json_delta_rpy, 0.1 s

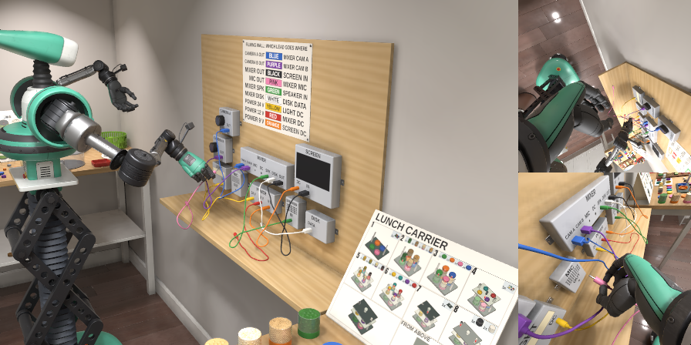R 532 -223 174, 67 15 -73, 9 -99 -13, 0, tips 19 36 106, 19 56 108, 7 45 63, -10 44 56, -22 42 51. L 406 253 408, 35 -91 -21, -10 -25 96, 20, tips 15 -29 124, 21 -64 125, 4 -65 125, -12 -65 122, -28 -67 109. Base. Camera -301 -1935 737, 50 82 -28, 85 -52 1

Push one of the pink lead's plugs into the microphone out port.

{"right": {"position": {"x": 14.1, "y": -1.3, "z": -6.0}, "rotation": {"roll": 0.1, "pitch": 0.5, "yaw": -0.3}, "thumb": {"thumb_x": -0.1, "thumb_y": 2.1, "thumb_z": -2.0}, "index": {"index_x": 1.0, "index_y": -2.0, "index_z": -1.9}}}
